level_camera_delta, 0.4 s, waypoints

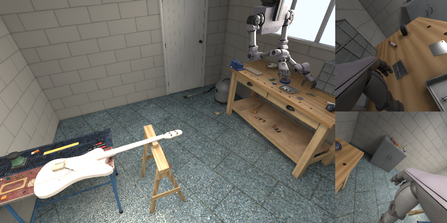R 1047 796 1556, -8 100 -3, 0 -3 -100, 96, tips 15 -12 123, 26 105 124, 5 106 125, -16 106 122, -40 102 103. L 1471 1016 1717, 0 100 0, -54 1 84, 79, tips 15 0 124, 25 -94 125, 5 -94 125, -15 -94 122, -38 -93 108. Base. Camera 1953, -4 59 81, 100 7 0

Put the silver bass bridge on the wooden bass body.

R500500500t500500500i500500500r500500500 L500500500500500500501t500500500i500500500m500500500r500500500l500500500 B517497500
